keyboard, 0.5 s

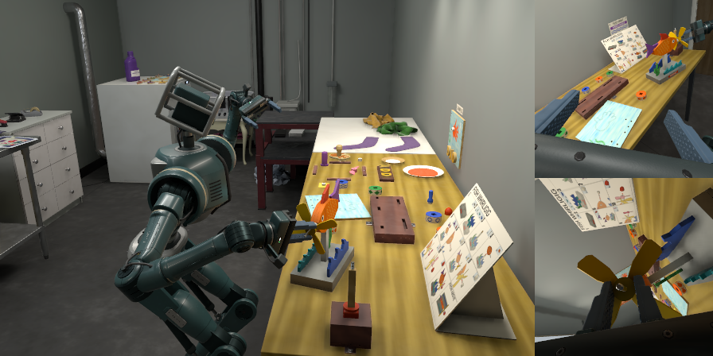R 95 530 1128, 84 19 51, -30 94 15, 27. L -11 368 1852, 58 27 -77, -79 44 -44, 110. Base. Camera 709, -1 32 95, 100 3 0

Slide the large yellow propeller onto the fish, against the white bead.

R> w1 z19
